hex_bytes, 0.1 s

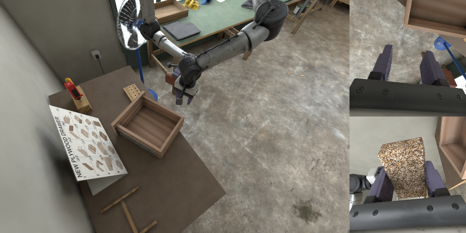R 35 651 656, -51 0 -86, -2 100 1, 54. L 75 594 479, -1 100 1, -86 -2 51, 50. Base. Camera 1700, 4 85 53, 100 -5 0

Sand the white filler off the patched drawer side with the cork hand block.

7FD8967FE8008008008707FF802894800800800782800800800
